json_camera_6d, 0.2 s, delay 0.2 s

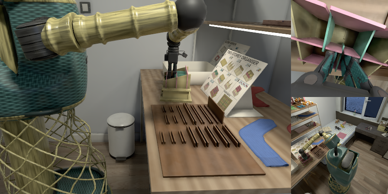R 159 -127 1256, -1 93 37, -12 37 -92, 22. Base. Camera 460, 1 -93 -37
{"arm": {"position": [0.159, -0.127, 1.256], "rotation": [0.993, 0.052, -0.104, -0.115, 0.367, -0.923], "gripper": 0.022}, "base": [0.000, 0.000, 0.000]}

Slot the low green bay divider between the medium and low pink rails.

{"arm": {"position": [0.158, -0.158, 1.244], "rotation": [0.993, 0.054, -0.103, -0.116, 0.366, -0.923], "gripper": 0.022}, "base": [0.000, 0.000, 0.000]}
